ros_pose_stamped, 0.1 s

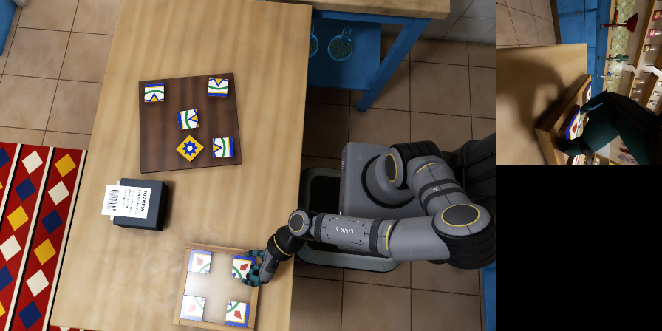R 411 265 33, 69 -1 -72, 1 100 0, 33, tips 13 8 104, 13 71 105, 5 37 53. Base. Camera 395 270 1032, 4 -26 -97, -99 -11 -1
pose: {position: {x: 0.4112, y: 0.2655, z: 0.0332}, orientation: {x: 0.006, y: 0.928, z: -0.002, w: 0.372}}
gripper: {position: 0.0332}
thumb: {thumb_x: 0.0128, thumb_y: 0.0084, thumb_z: 0.1044}
index: {index_x: 0.0127, index_y: 0.0711, index_z: 0.1052}
middle: {middle_x: 0.0053, middle_y: 0.0373, middle_z: 0.0529}
base: {forward: 0.0000, left: 0.0000, turn_left: 0.000}

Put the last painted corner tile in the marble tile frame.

pose: {position: {x: 0.4104, y: 0.2649, z: 0.0331}, orientation: {x: 0.005, y: 0.931, z: -0.004, w: 0.366}}
gripper: {position: 0.0187}
thumb: {thumb_x: 0.0128, thumb_y: 0.0139, thumb_z: 0.1044}
index: {index_x: 0.0132, index_y: 0.0641, index_z: 0.1052}
middle: {middle_x: 0.0053, middle_y: 0.0373, middle_z: 0.0528}
base: {forward: 0.0001, left: 0.0001, turn_left: 0.000}
